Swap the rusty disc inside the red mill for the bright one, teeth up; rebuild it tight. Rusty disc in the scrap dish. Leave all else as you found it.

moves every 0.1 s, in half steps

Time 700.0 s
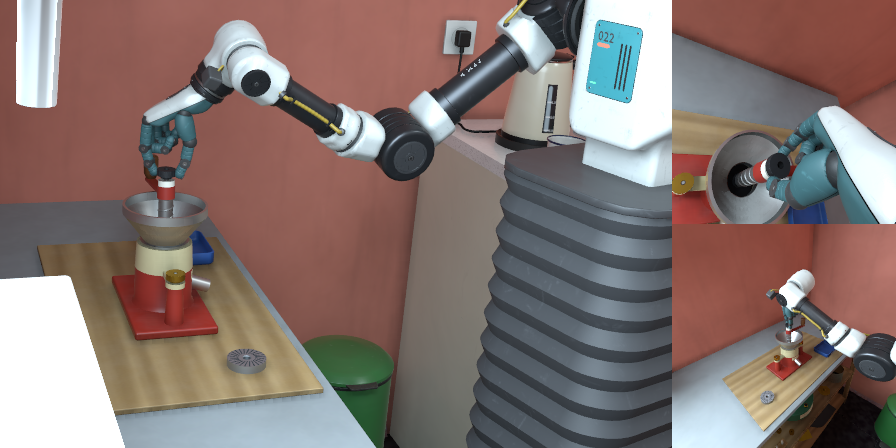C520 R443620633500600500401500512014t515526625i515566626m506544574r490541566l479539560e535608654

Rt501502499i501496499
R502496499t501507497i501491497m500500498r500500498l500500498
Rt501515496i502487496m500500497r500500497l501500497
Rm500500497
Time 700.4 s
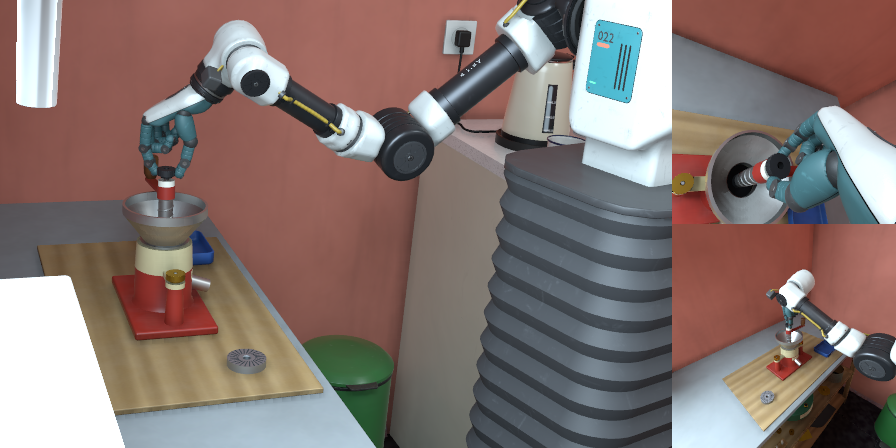C520 R443620633500600500401500512012t515526624i515564625m506544572r490541564l479539558e535608654

Rt501514497m500500497r500500497l501501497
Rm500500497r500500497
Ri502487496m500500497l500500498
Rm500500497r500500497l500500498
hold
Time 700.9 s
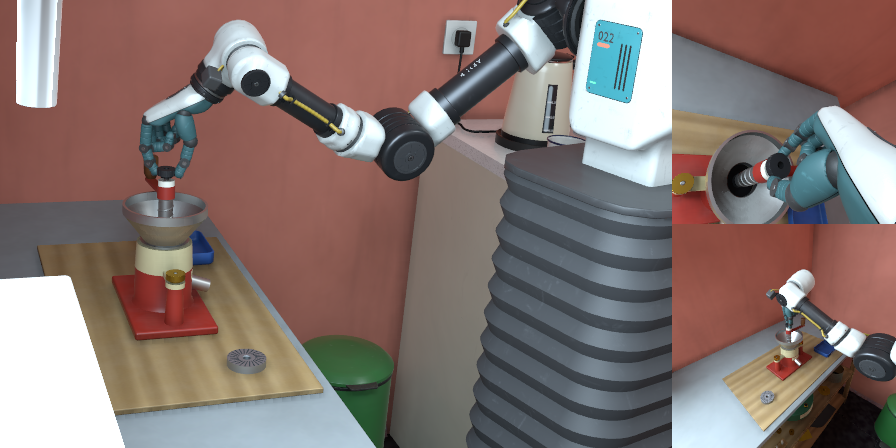C520 R443620633500600500401500512012t515527624i515564625m507544568r490540560l479540554e535608654

Rt502513497m500500497r500501497l500501498
R502496499500476500500
R502496499500432500500m500500497r500501498l500501498
R503496501500396500500
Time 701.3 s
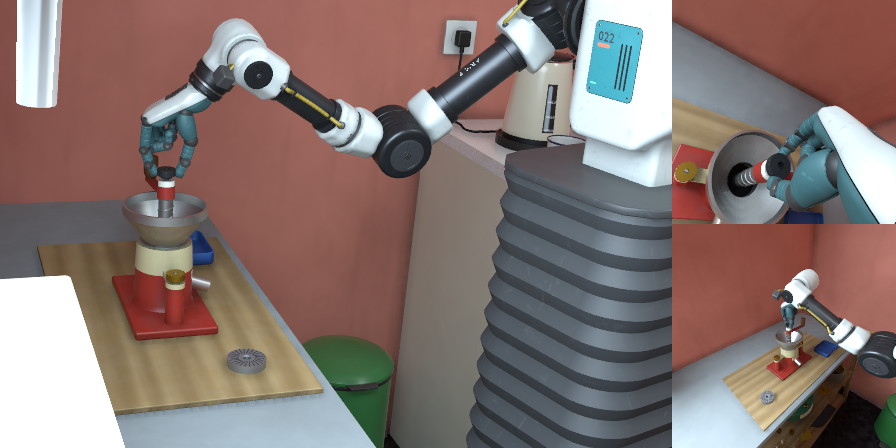C520 R443620633500600500401500483012t515527624i515564625m507544565r490541557l478541552e534608659

R503496501500382500500
R503486501498404501500m500501498r500501499l500501499
R504474500498448501500
R510466498
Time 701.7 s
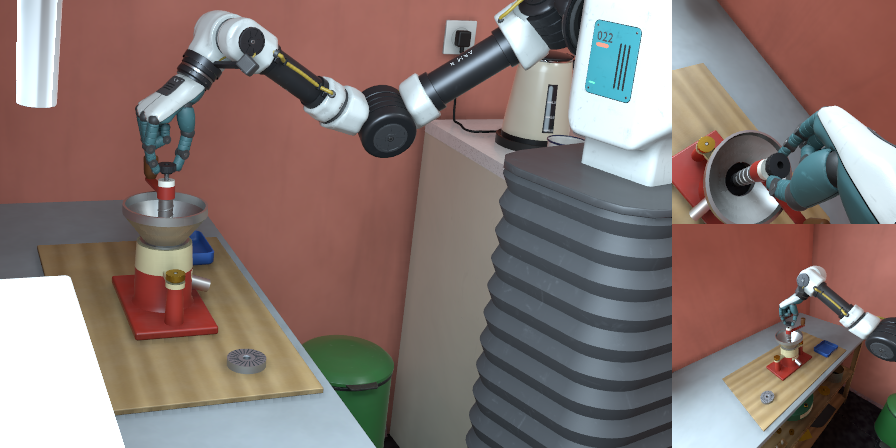C520 R443618633500600500424500435013t516527624i515564625m507545562r490542556l478542551e529603671

R524470496
R548486495
R573510493
R587534489
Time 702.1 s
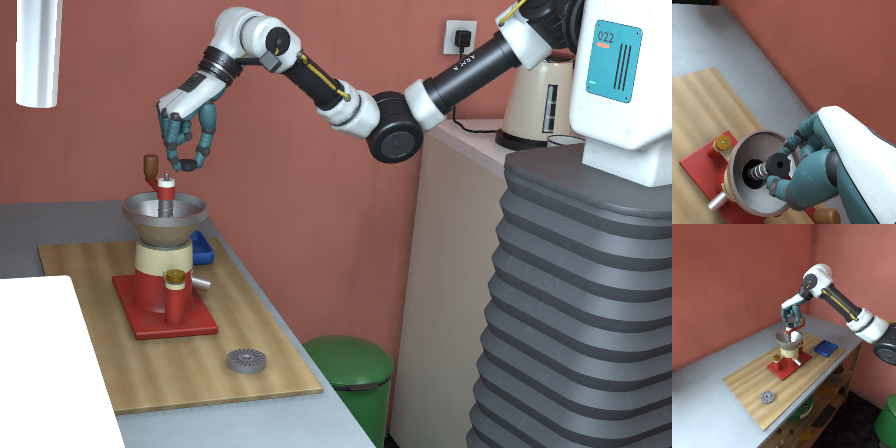C520 R453617632500600500424500435013t515527624i515564625m507545562r490542556l478542551e533606676

R591550489
R587566489
R576576489
R565586489
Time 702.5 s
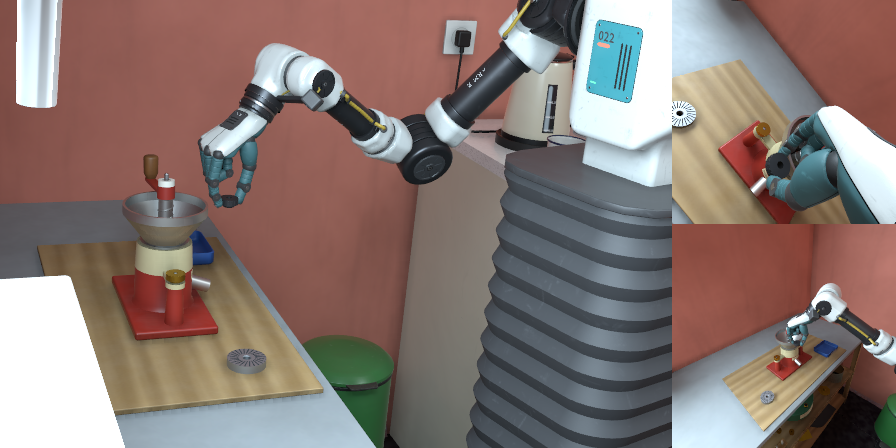C520 R469631631500600500424500435013t515527624i515564625m507545562r490542556l478542551e547617683

R553592491
R544598492
R537600495
R533604497
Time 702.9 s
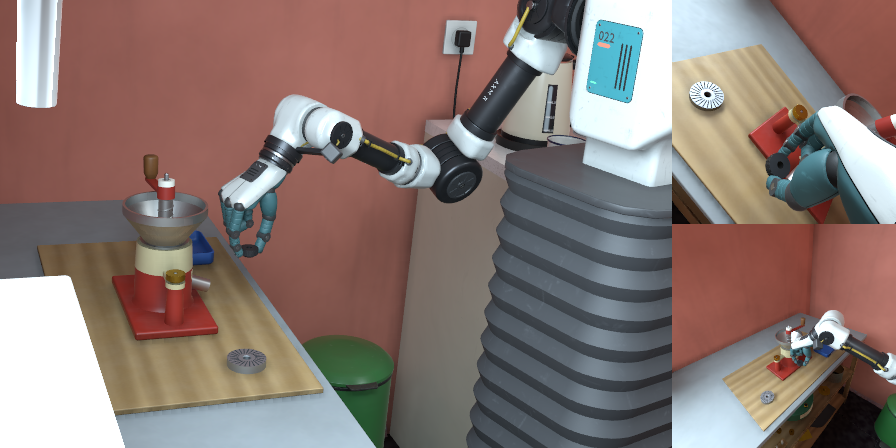C520 R477652629500600500424500435013t515527624i515564625m507545562r490542556l478542551e560625683

R526604495500498500500
R522598495
R516584497
R510564498
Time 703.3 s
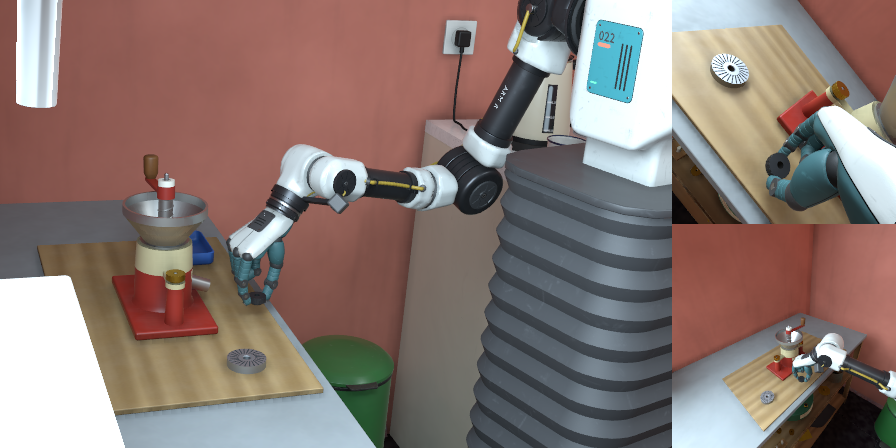C520 R481671629501600500424500434013t515527624i515564625m507545562r490542556l478542551e569629680

R504542500
R502522499
R502510499
R501504497
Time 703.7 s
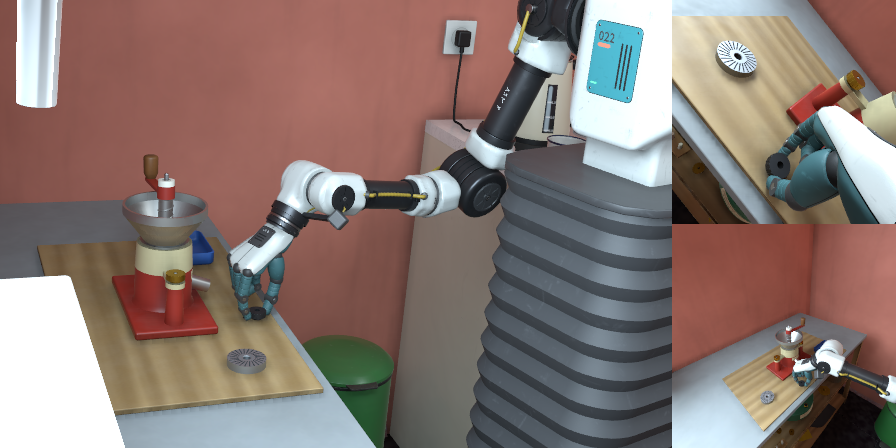C520 R481676629500600500424500434013t515527624i515564625m507545562r490542556l478542551e571629679

hold
hold
Rt500510497i501491497
Rt500503499i500497499
Rt500499500i500501500
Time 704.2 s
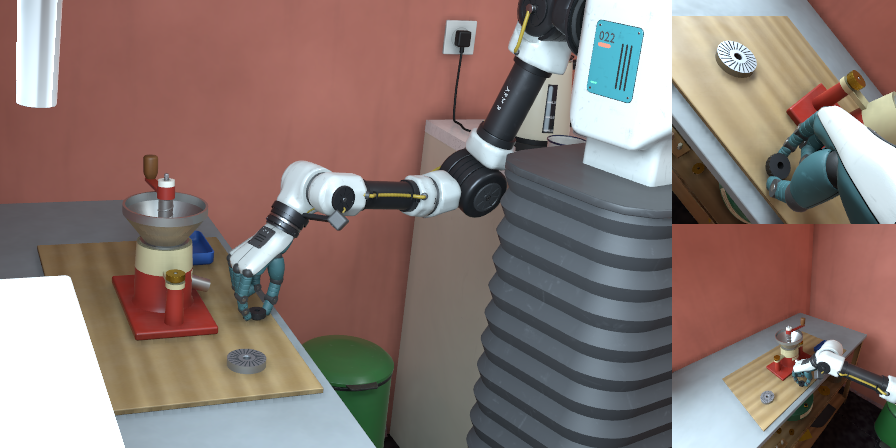C520 R481676629500600500424500435014t515526624i515564625m507545562r490542556l478542551e571629679

Rt500497500i500503500
Rt500495500i500505500
Rt500492500i500510500m500499505r500500503l500498503
Rt500492500i500512500m500498507r500499504l500499503
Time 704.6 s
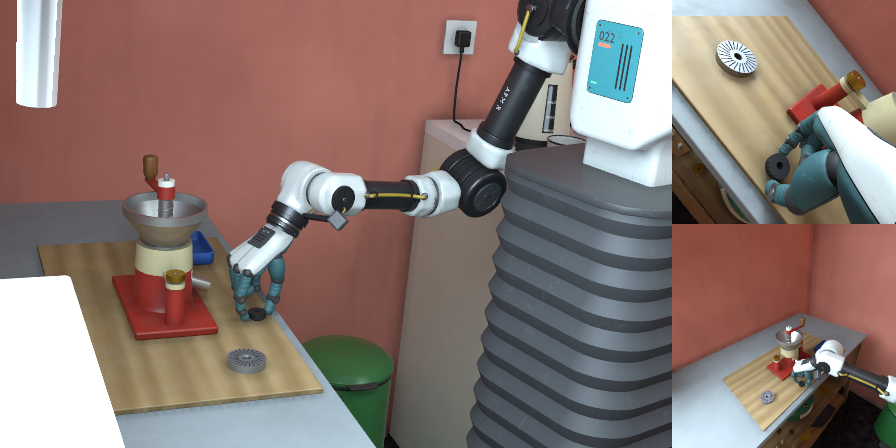C520 R481676629500600500424500435023t515520624i515571625m507544565r490542558l478541552e571629679

Rt500493500i500511500m500499508r500498507l501498506
R502494499t500499501i500506501m500500506l501499503
R502480499t500503500i500502501m499500505r500500504
R500458500t500505500i500498501r500500502l500500502
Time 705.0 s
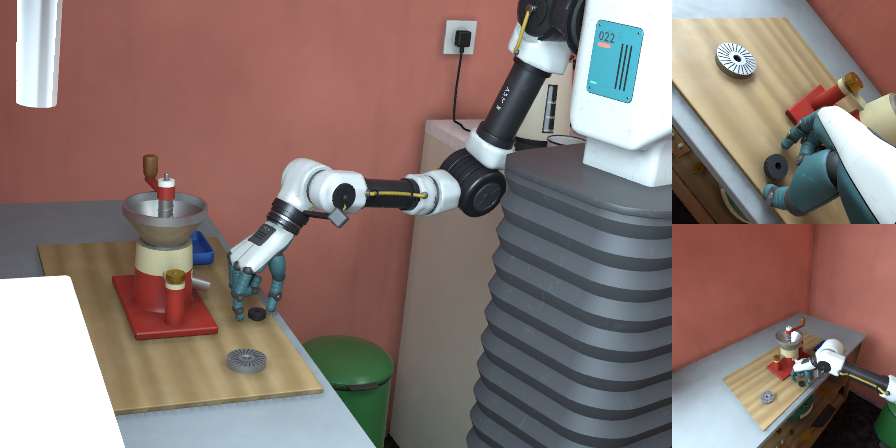C520 R481674629500600500424500435028t515518624i515579626m506543573r490541564l479540556e571629679

R497426499500502500500i500495500m500500502r500500502
R496400500500504500500i500495500
R489384500500508500500l500500502
R483384501500510500500
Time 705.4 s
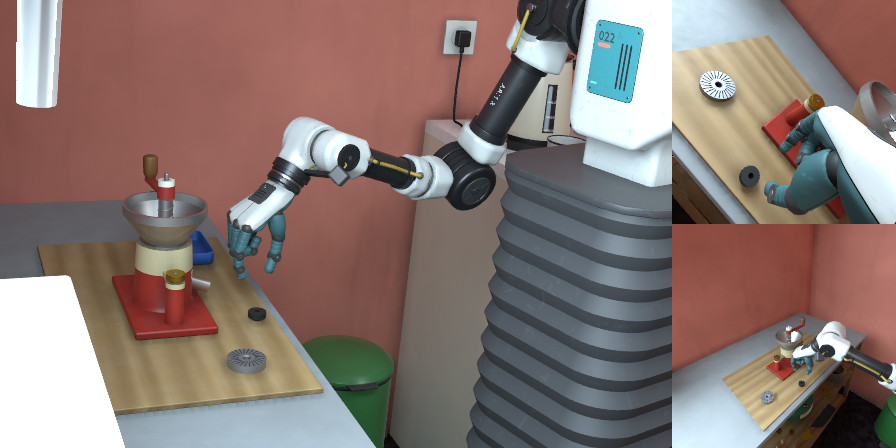C520 R480655629500600500422500438023t515520624i515574626m506543574r490540566l478540559e566627682

R470382502500518500500
R460386504500524500500
R446392506500530500500l501499500
R435398506502536499500
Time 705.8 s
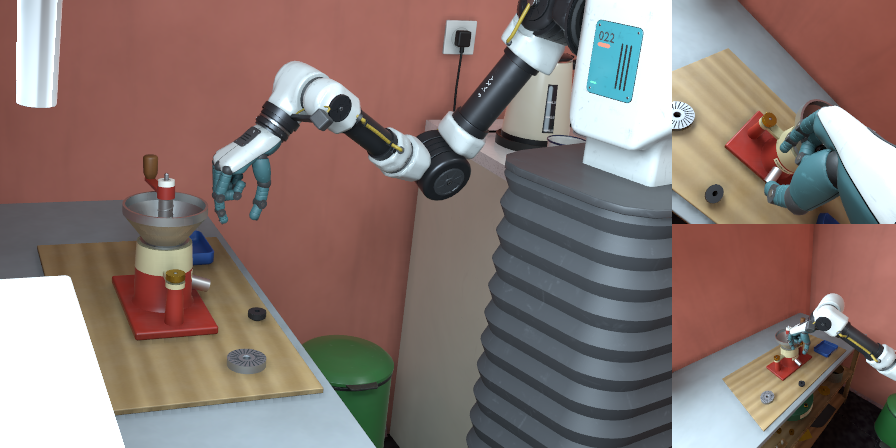C520 R470633630500600499412500452023t515520624i515573626m507543574r490540566l479539560e554623679

R426406506502538499500
R422414505500538500500
R414426508500536500500
R413438511500534500500
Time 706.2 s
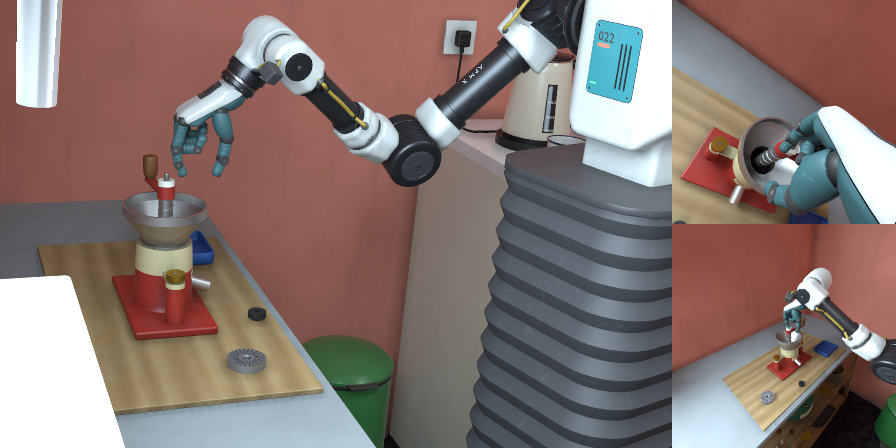C520 R454617632501600499403501476023t515520624i515573626m507543574r490540566l479539559e540614667

R425464508501528502500
R443492505501522502500
R467514503501514502500
R486522502
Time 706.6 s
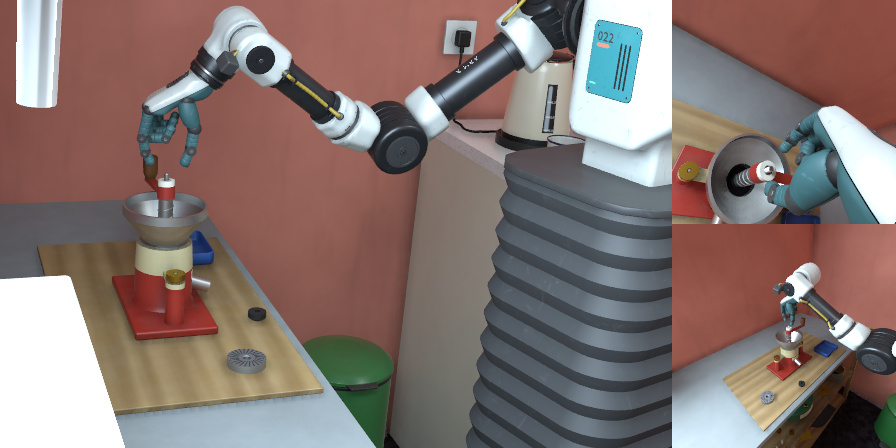C520 R443616633501600499401501490023t515520624i515573626m507543574r490540566l479539559e533606659

R498516501
hold
hold
hold
R504508498
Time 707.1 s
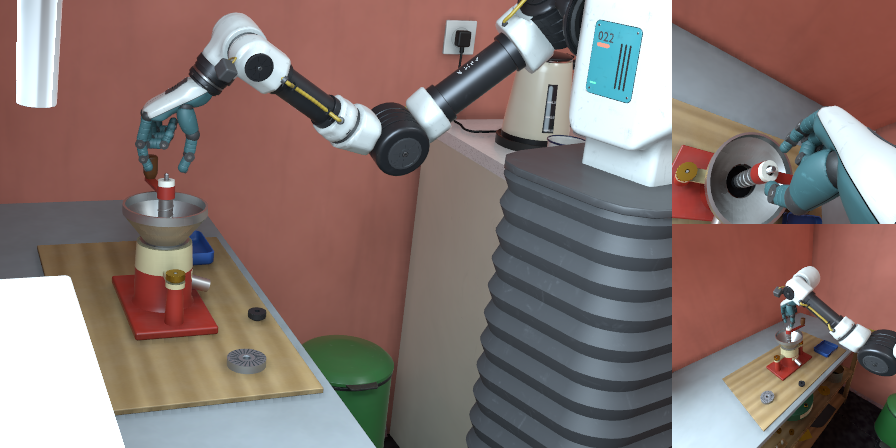C520 R442618633500600500401500490023t515520624i515573626m507543574r490540566l479539559e533607659

R504522500503500501500
R504528500
R504524500
R502512499
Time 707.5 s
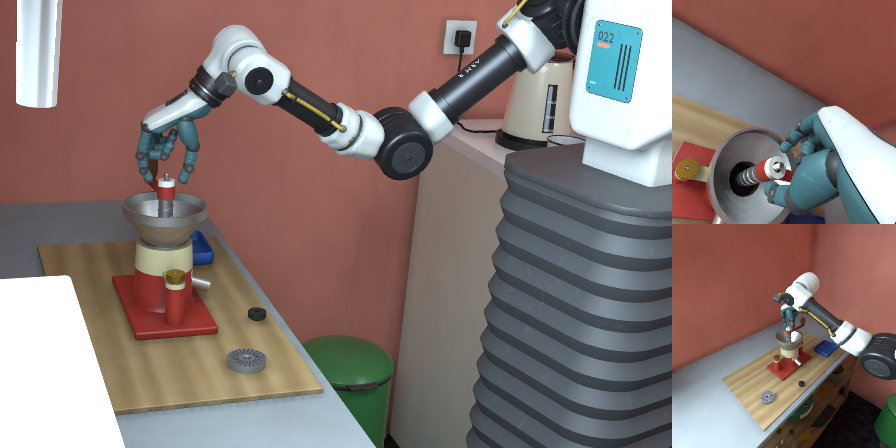C520 R443623633500600501401500490023t515520624i515573626m507543574r490540566l479539559e535609660

hold
hold
Rt500505500i500493500
Rt500511500i500487500
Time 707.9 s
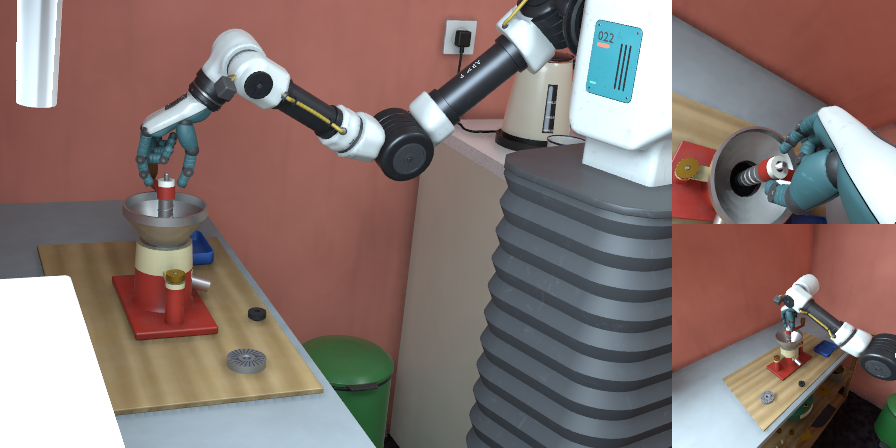C520 R442624633500600501400500490019t515523624i515570626m507543574r490540566l479539559e535609660

Rt500511500
Rt500506500
Rt500501500i500496499
Rt501505498i501492497m500500498r500500499l500501499
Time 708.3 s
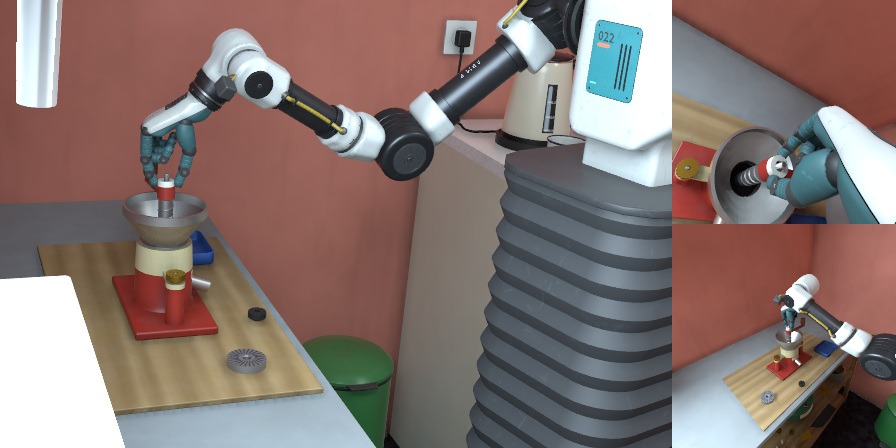C520 R443624633500600501401500490011t515527625i515563626m507543574r490540566l479539559e535609660

Rt501509497i502489496m500500497r500500497l500500497
Rt501510497m500500497
Rt501512497m500500497r500500497l501500497
Ri501491498m500500497r500500497l501501497
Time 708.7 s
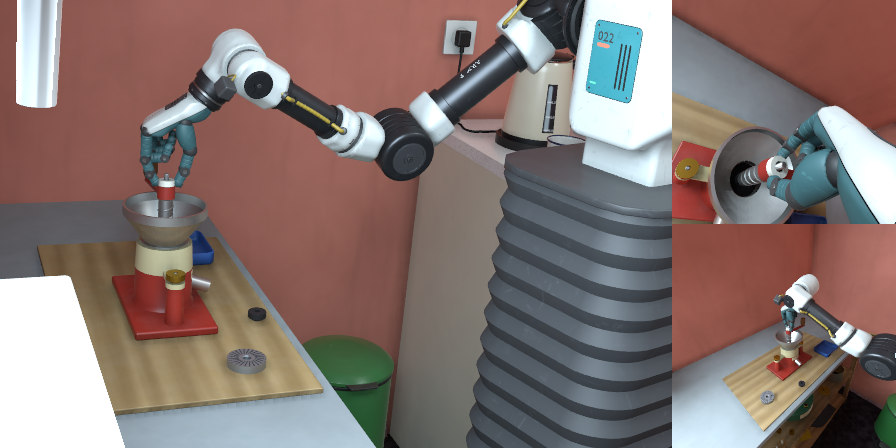C520 R442624633500600501401500490010t515527624i516562625m507544570r491540562l479539556e535609660

Rm500500497
Rm500500497r500500497l500500498
R504490500i502489497m500500497r499500497l500500498
R504478500
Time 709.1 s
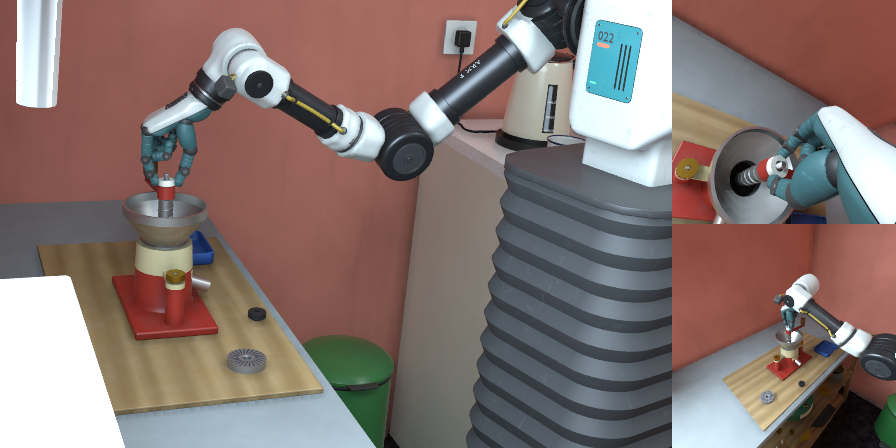C520 R443623633500600501401500490010t515528624i515562626m507544567r490540559l479540553e535609660

R502464499m500500497r500501498l500501498
R502456499
R510456498
R523462497500496500500m500501498r499501499l500501499
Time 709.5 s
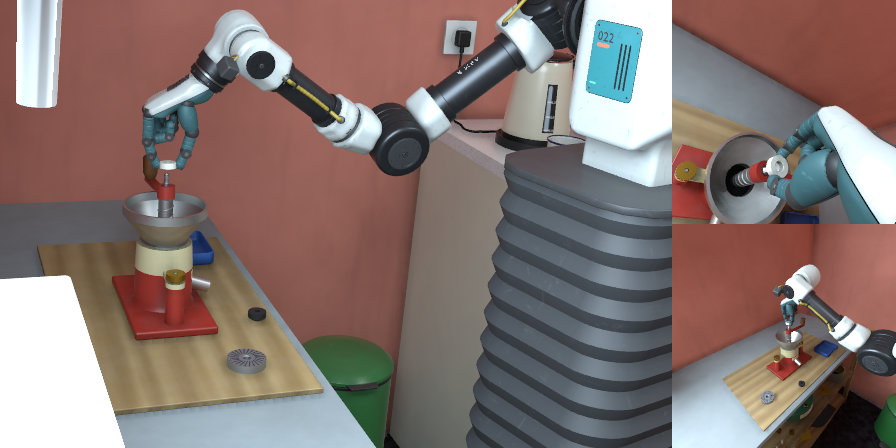C520 R443616633500600501401500490010t515528624i516562626m507544564r491541557l479541552e533607659

R545480494500492500500
R570504492500484500500
R588530488500480500500r500502499
R595546488500478500500
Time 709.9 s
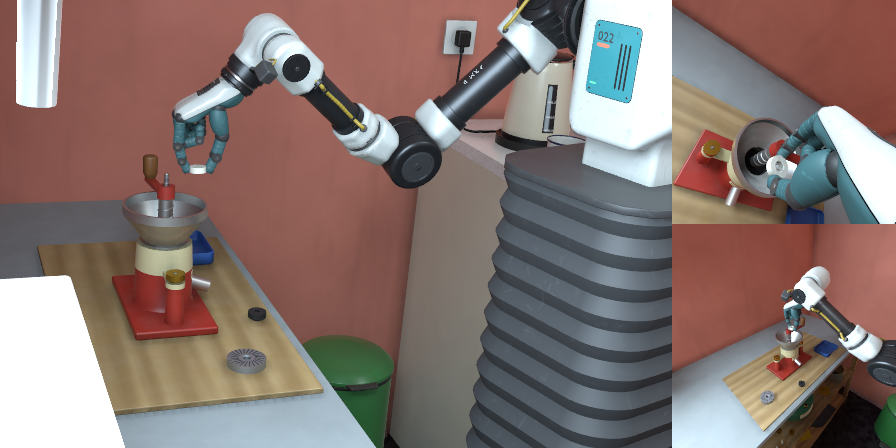C520 R457618632499600501402499479010t515528624i516562626m507545563r490542556l478541551e539613664

R593560488499476498500
R588566488499476498500
R578574488500478500500
R565582489500482500500
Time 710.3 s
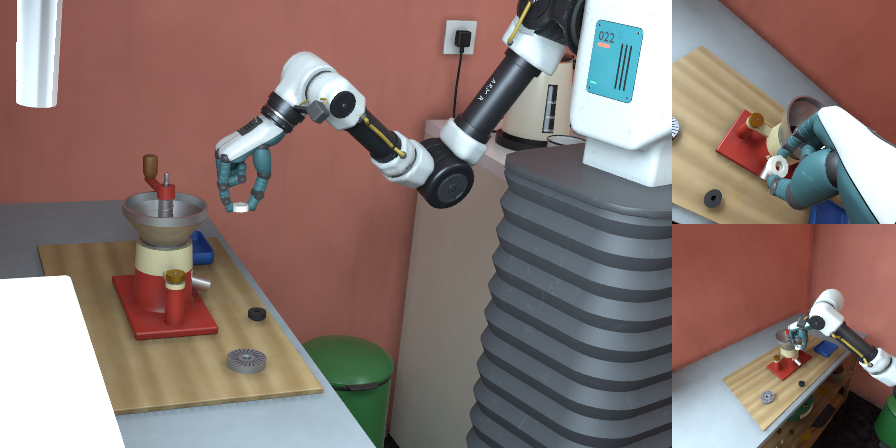C520 R474633630499600501407499464010t515528624i516562626m507545563r490543556l478541551e555624671

R551592493500486500500
R539600494499490498500
R524604496500494500500
R516606497500496500500
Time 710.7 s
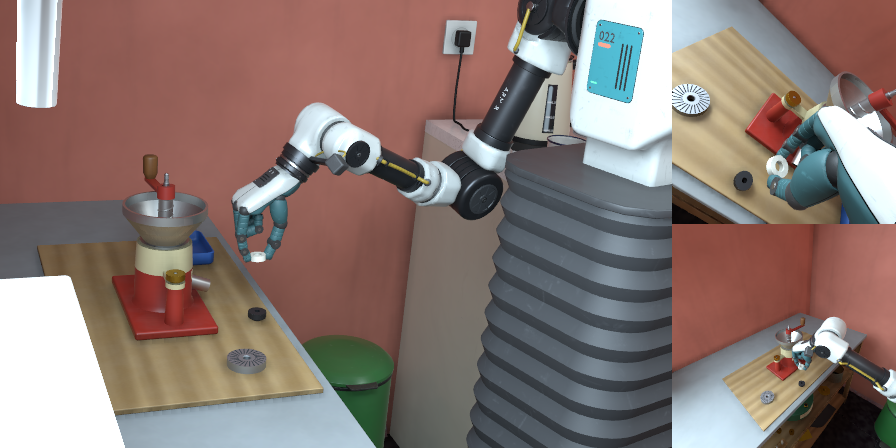C520 R481653629500600500409500458010t515528624i516562626m507545563r490543556l478541551e568629674

R512600497
R507586497500498500500
R504564498
R502544499
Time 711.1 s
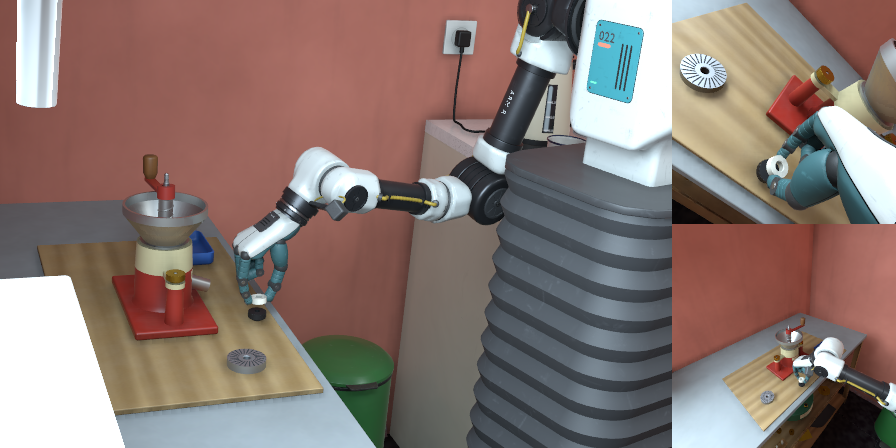C520 R482670629500600500410500457010t515528624i516562626m507545563r490543556l478541551e574631674

R502524499
R502512499
R502506499
hold
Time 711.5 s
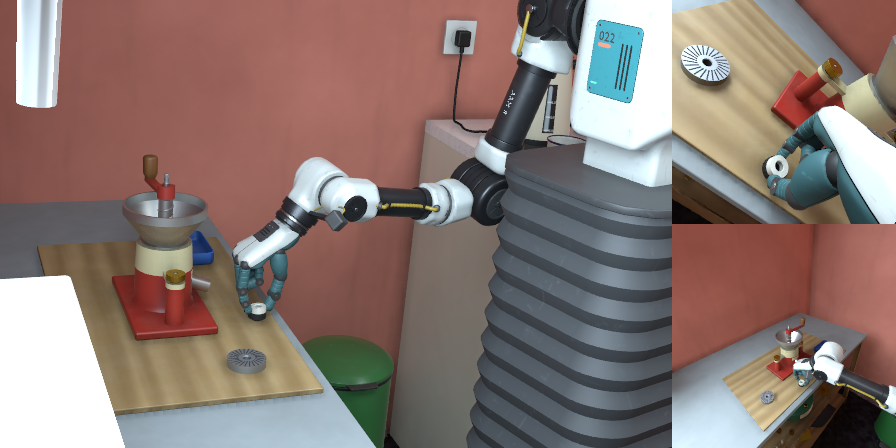C520 R482673629500600500410500457010t515528624i516562626m507545563r490543556l478541551e575631674

Rt502511498
hold
hold
hold
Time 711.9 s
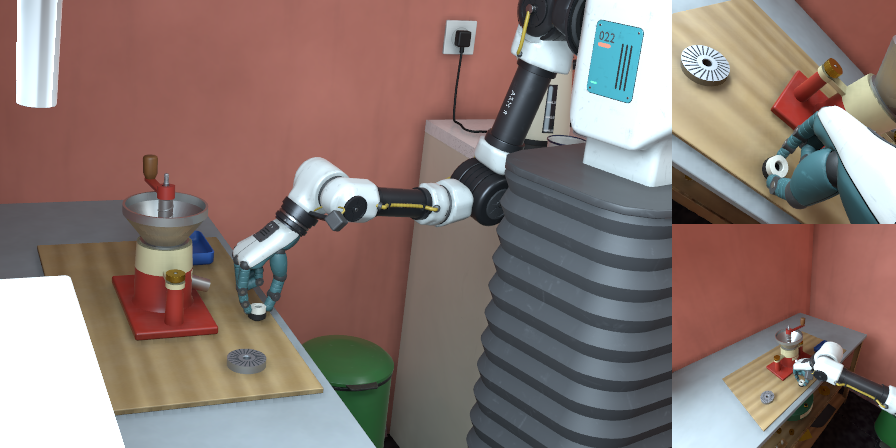C520 R482673629500600500410500457010t515528625i516562626m507545563r490543556l478541551e575631673

hold
R499496498
hold
hold
hold
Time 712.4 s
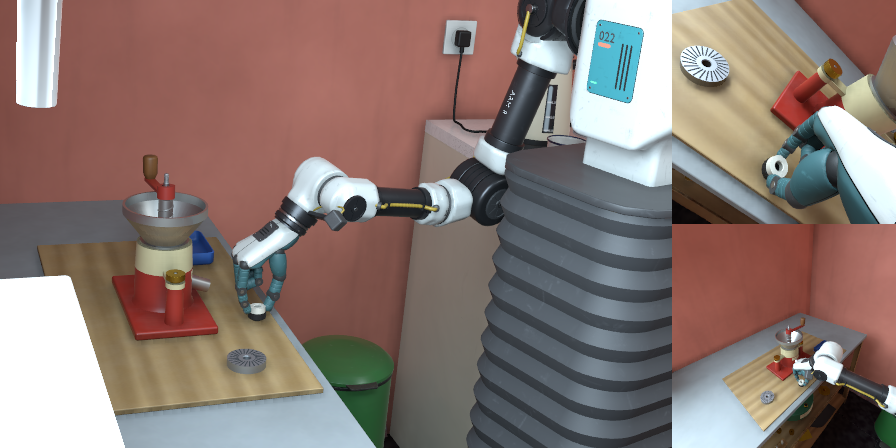C520 R481673629500600500410500457010t516528625i516562626m507545563r490543556l478541551e575631673

Rt501508498i501492498
Rt500503499i500497499
Rt500499500i500501500
Rt500497500i500503500
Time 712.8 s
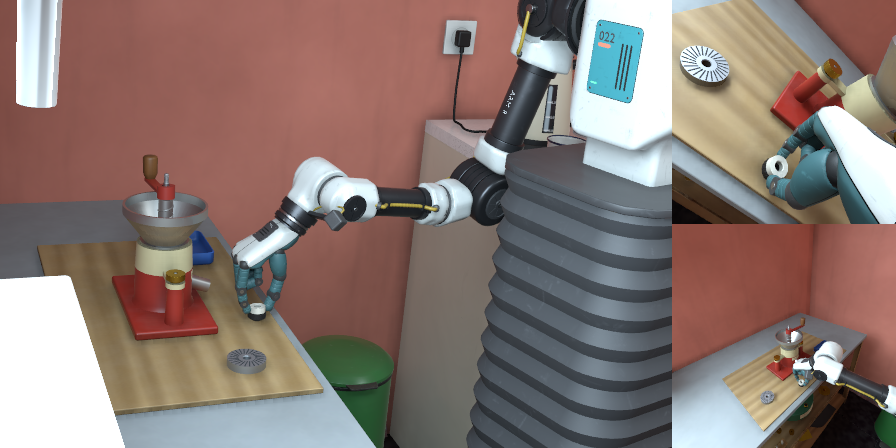C520 R481673629500600500410500457012t515527625i515563626m507545563r490543556l478541551e575631673

Rt500495500i500505500
Rt500490500i500512500m500499505r500498504l500500503
Rt500495500i500509500m500499506r500499503l500499503
Ri500505500m499500507r500498507l501498506
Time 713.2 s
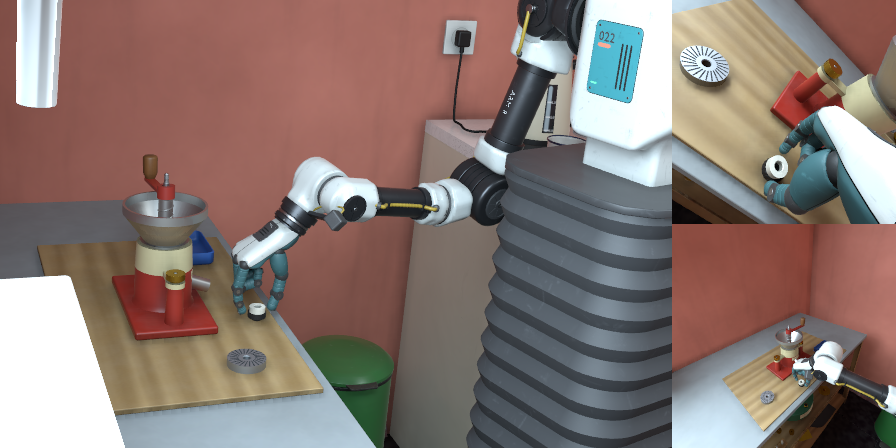C520 R481673629500600500410500457024t515519625i515573626m507544567r490542559l478541553e575631673

Rm499500506r500499504l500499504
Rm500500505r500500504l500500503
R501496497r500500502l500500502
R501486497m500500502r500500502
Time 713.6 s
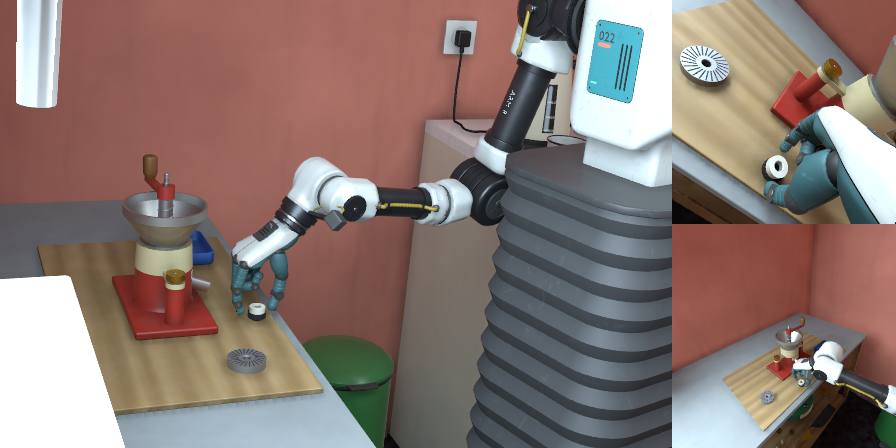C520 R481673629500600500410500457024t515520625i516574626m506544573r490541563l478540557e575631673

R502474499r500500502
R502468499r500500502l501500501
R502474499r500499501
R502482499r500499501
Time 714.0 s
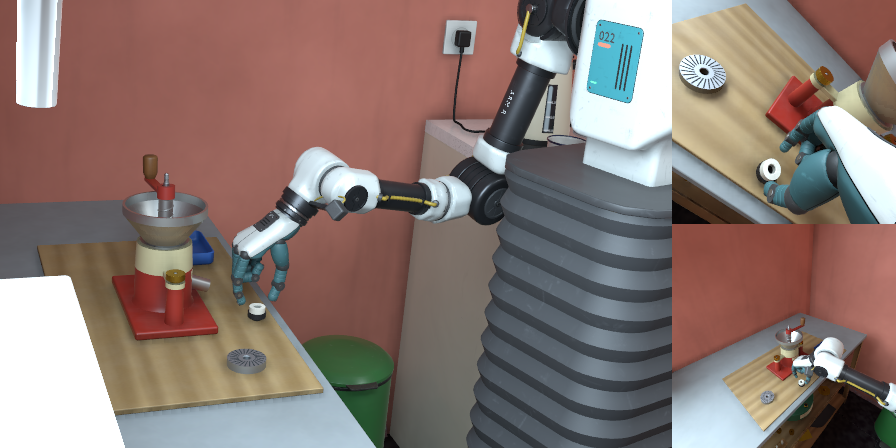C520 R481668628500600500410500457024t515520625i516574626m506544574r490541566l479540559e574631674

Rl500499501
hold
hold
Ri500501500m500500501
Rt500493501i501509501m499501512
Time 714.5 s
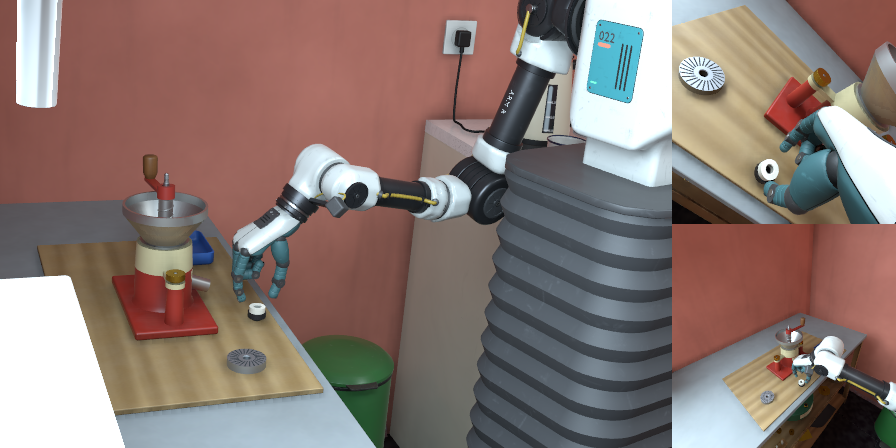C520 R482667629500600500410500457024t515520625i516575626m506544575r490540566l479539560e574631674

Rt499481501i501521501m499510532
Rt500473499i504526499m499539546
Rt500475497i507522497m500559537
Rm501546518
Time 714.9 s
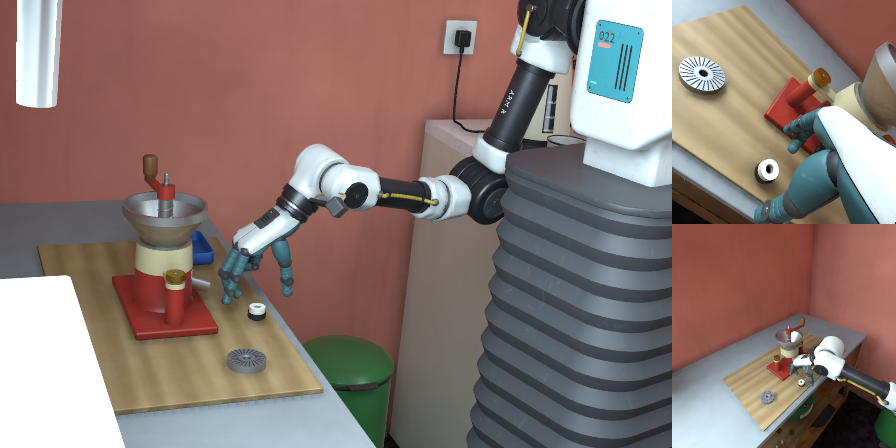C520 R482668629500600500410500457089t515492624i521603625m505589625r490540566l479539560e574631674

Rm501529503
hold
Ri501500500
hold
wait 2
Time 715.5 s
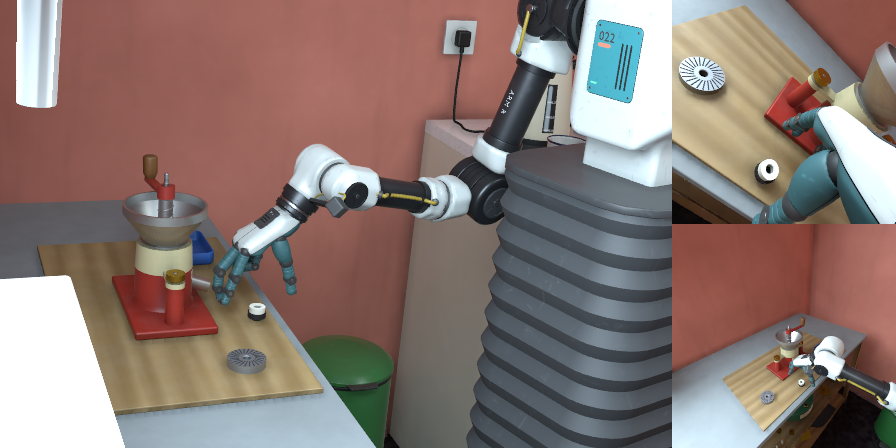C520 R482668629500600500410500457096t515488623i524606624m506606625r490540566l479539560e574631674

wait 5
R499480498t500506502i500497501m500496500
R499460498t500518502i500489501m500488500
R498428501498502501500i500488501m500488500
R499406503500506500500i500489500m500488500
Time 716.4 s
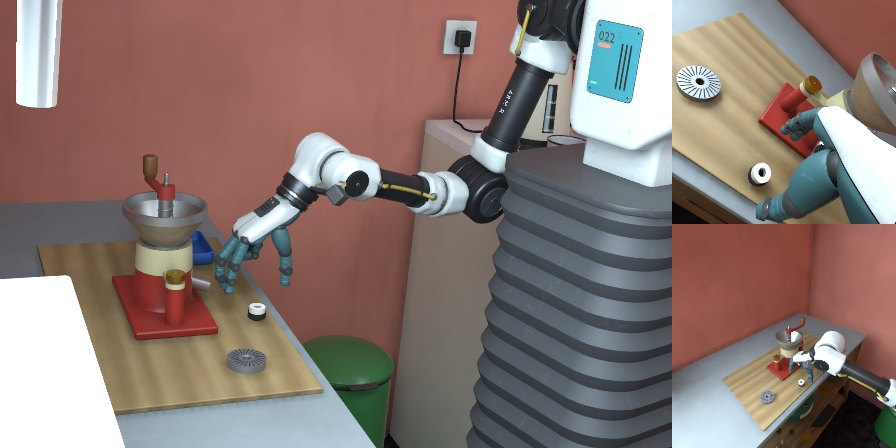C520 R481661629499600500409500458078t515502625i524595626m506596625r490540566l479539560e572630675

R492388506500512500500t500508499i500490499m500488500
R485386506500518500500t500511500i500489500m500488500
R480398509498526501500t500513500i500488500m500488500
R473410514498534501500t500501500i500496500m500496500
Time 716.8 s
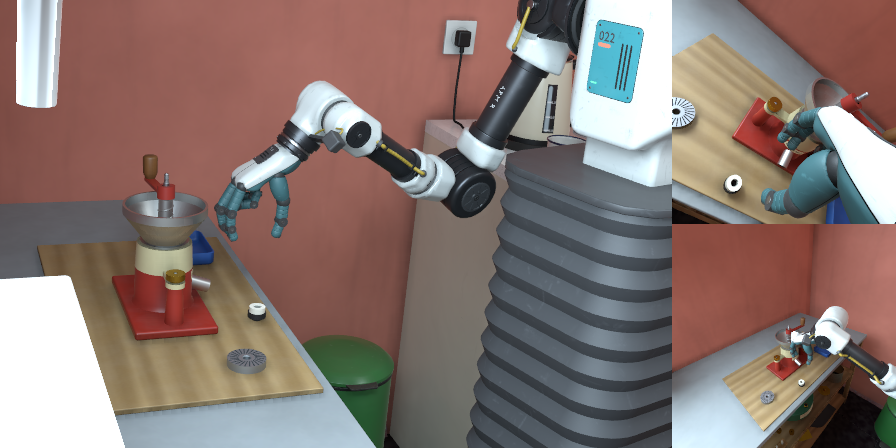C520 R478639630499600499405499469053t515514625i524582626m506582625r490540566l479539560e564628673

R470432515499538503500t500503500i500498500m500498500r500500499l500501499
R470448515501538502500t500502500i500495500m500495500r500501500l500501500
R470466515501540502500t500503500i500495500r500501500
R470476515501540502500t500503500i500495500r500500501
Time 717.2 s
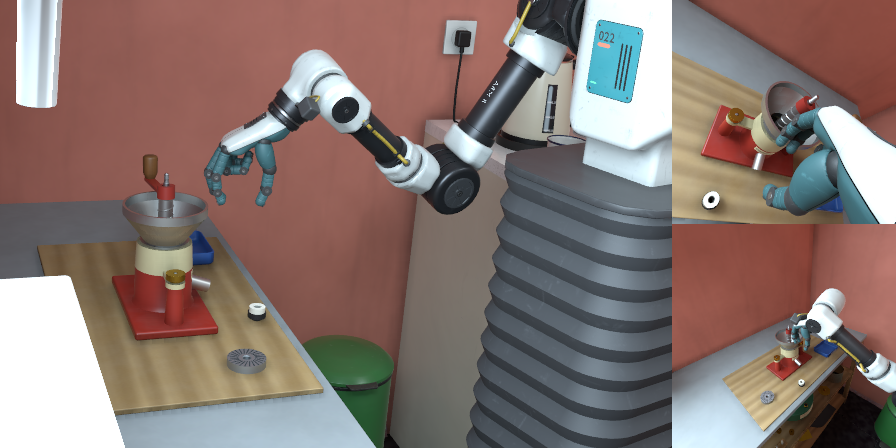C520 R472628634498600499400498495044t515517625i524577625m506576625r490541566l478540560e556625666

R469482513499540503500t500504500i500498500r500499500
R468482512499540503500t500502500
R468484512499540503500t500504499i500497499m500497499r500500499l501500499
R469484509501540502500t500499500i500499500m501500500l501499500
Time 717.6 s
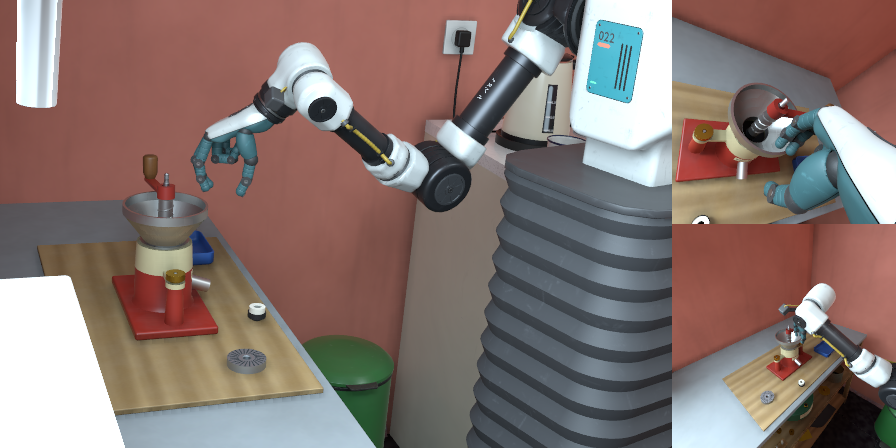C520 R465626636496600499403496523039t515520625i524574625m506574625r490540566l479540560e551622660

R470484506502540504500t500499500
R468484503502540504500
R470486500501540502500i500501500
R470488500501540502500
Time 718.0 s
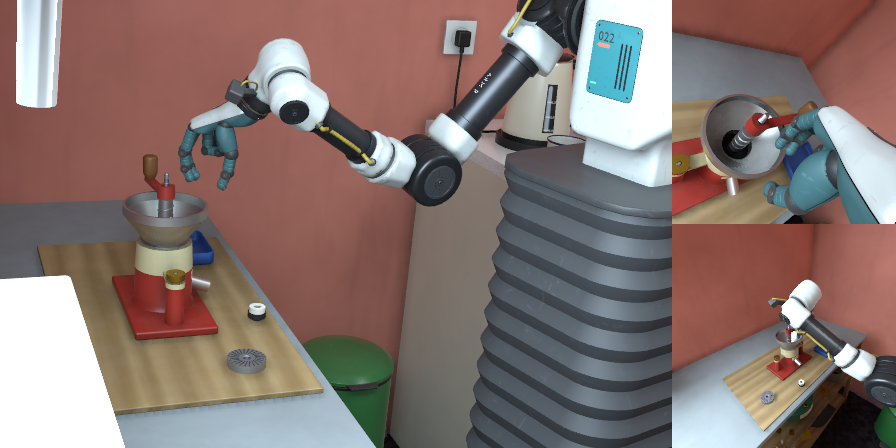C520 R458623637495600501413495549040t515520624i524574625m507575625r490540566l479539560e546617652

R471488497502540504500
R470488496502540504500
R470488491502540504500
R468490487501540502500
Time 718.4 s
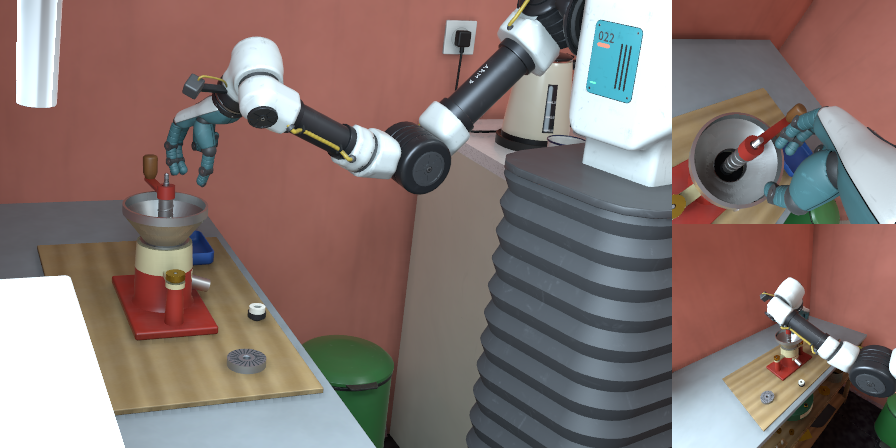C520 R451622637493600503430493571040t515520625i524575625m507575625r490540566l479539560e539609644

R470490485501540502500
R470490485502538504500
R476492484502534504500
R481494486501526502500
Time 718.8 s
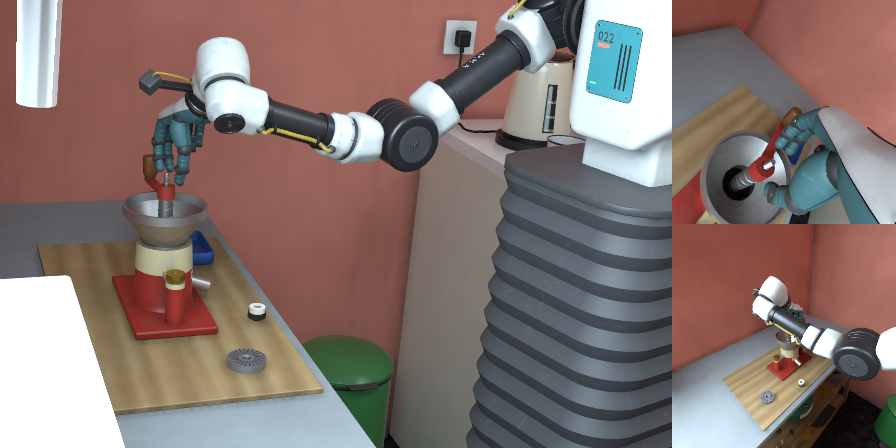C520 R444621634493600506452492587040t515520625i524575625m507575625r490540566l479539560e533598636

R492494492501514502500
hold
hold
hold
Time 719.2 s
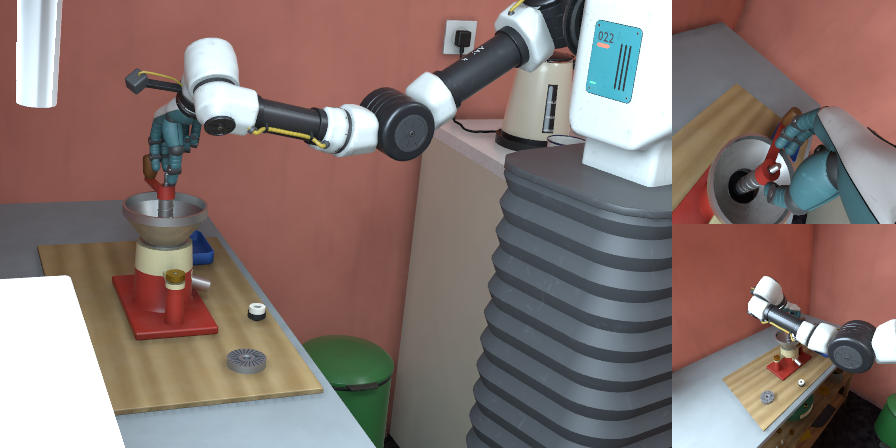C520 R443620633493600507457491590040t515520625i524575625m507575625r490540566l479539560e531595634

hold
hold
R502506499500494500500
R503514501500490500500
R505522502499488498500
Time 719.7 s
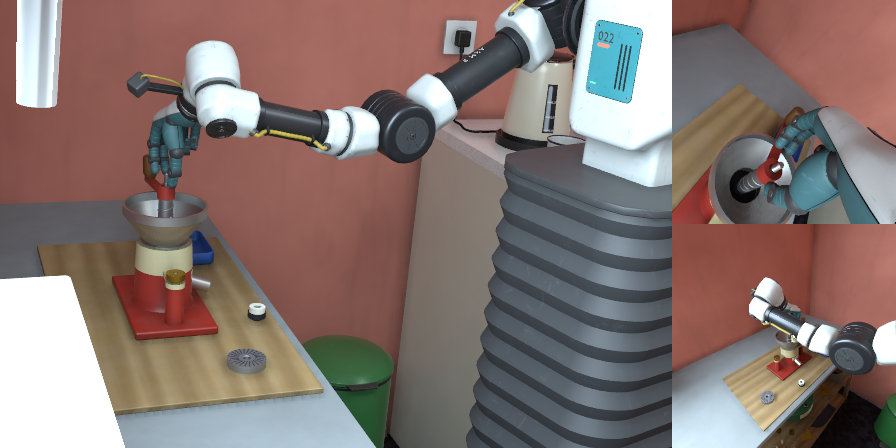C520 R443622633493600506454491588040t515520625i524575625m507575625r490540566l479539560e532596635

R505524502500490500500
R503522501500494500500
R502516499
R504506498
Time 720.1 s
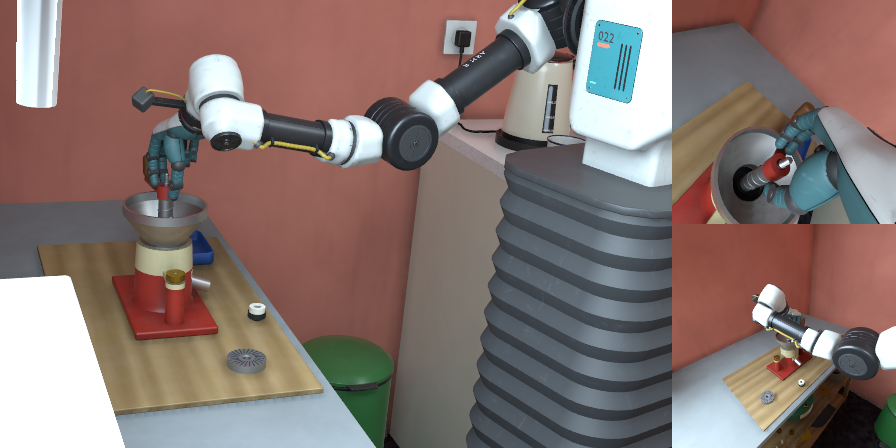C520 R443627633493600506450492586040t515520625i524575625m507575625r490540566l479539560e533599636

hold
hold
Rt500506500i500494500m500494500
Rt500512500i500488500m500488500
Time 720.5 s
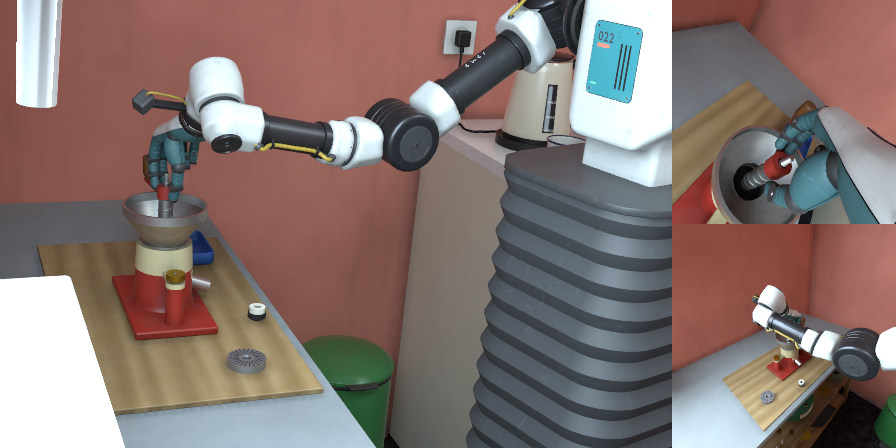C520 R443628633493600506450491586034t515522625i524572625m507572625r490540566l479539560e533599636

Rt500512500i500488500m500488500
Rt500511500i500489500m499488500
Rt500504498i499500499m499500499
Rt501512496i499497498m499498498r500500498l500500498
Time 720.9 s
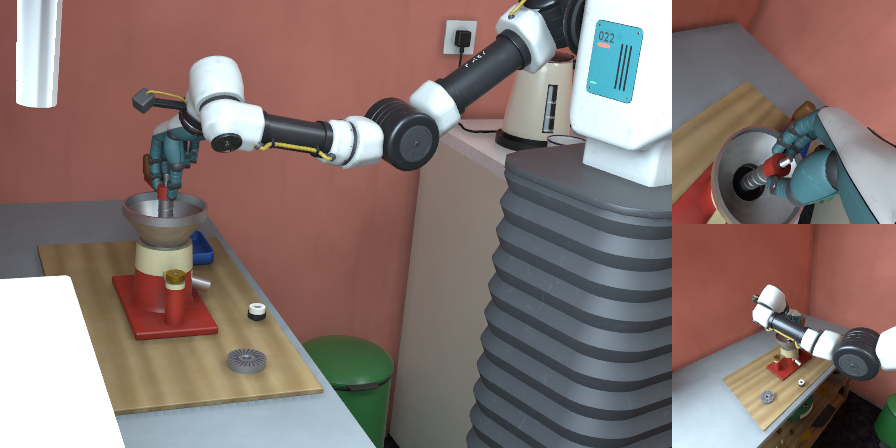C520 R443627633493600506450491586022t515528625i524565626m506564625r490540566l479539560e533599636

Rt502519493i498494497m500496496r500500497l500500497
Rm500494497l501500497
Rt502519494i499489497m500492497r500500497l501500497
Rr500500497
